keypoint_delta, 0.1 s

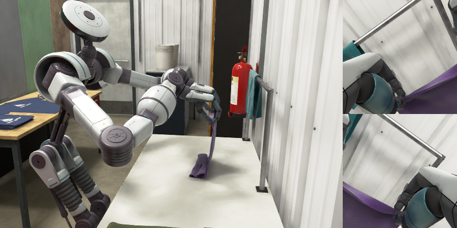R 190 399 1386, 34 94 -4, 93 -34 -12, 0, tips 23 52 151, 29 73 154, 6 70 153. L 215 401 1580, 33 94 -4, -93 34 12, 0, tips 21 -54 151, 28 -72 154, 5 -66 152. Base. Camera 1502, 0 26 97, 100 0 0

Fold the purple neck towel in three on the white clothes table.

R502493499503500500502500500t502525489i501480491m500492496 L503493500502500500501500500t505476489i501521491m501506497 B500500500
